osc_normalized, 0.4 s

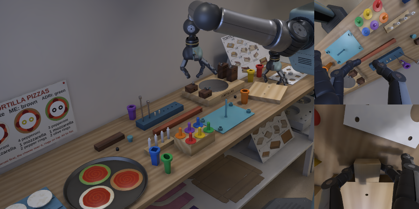R 464 -355 24, 1 0 -100, -92 -39 -1, 52, tips 0 -35 144, 23 86 142, 0 35 146, -23 81 144. L 477 348 309, 0 -1 -100, 64 76 0, 26, tips 0 23 145, 23 -102 129, 0 -21 146, -23 -101 130. Base. Camera -544 1423 949, 68 -56 -47, -66 -74 -8

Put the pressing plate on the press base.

[0.149, 0.118, 0.000, 0.006, 0.005, 0.444, 0.41, 0.000, 0.000, 0.000, 0.000, -0.036, 0.017, 0.000, 0.000, 0.000, 0.000, -0.007, 0.002, -0.001, 0.002, 0.000, 0.000, 0.000, 0.000, 0.57, 0.000, 0.000, 0.000, 0.000, 0.000, 0.000, 0.000, 0.000, 0.000, 0.000, 0.000, 0.000, 0.000, 0.000, 0.000]
